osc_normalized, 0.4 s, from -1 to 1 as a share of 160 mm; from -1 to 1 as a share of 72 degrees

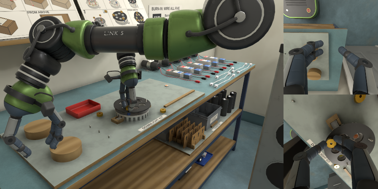R 391 46 77, 3 0 -100, 89 -45 3, 15, tips 0 -17 144, 12 15 146, -12 15 146. L 315 414 132, 0 0 -100, 8 100 0, 36, tips 0 27 145, 12 -26 147, -12 -26 146. Base. Camera -129 582 425, 60 -71 -38, -76 -65 0

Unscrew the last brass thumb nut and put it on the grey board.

[0.002, -0.009, 0.000, -0.003, -0.005, 0.708, 1.00, 0.000, 0.000, 0.000, 0.000, 0.000, 0.000, 0.000, 0.000, 0.000, 0.000, 0.002, -0.001, 0.000, 0.000, 0.000, 0.43, 0.000, 0.000, 0.000, 0.000, 0.000, 0.000, 0.000, 0.000, 0.000, 0.000, 0.000, 0.000]
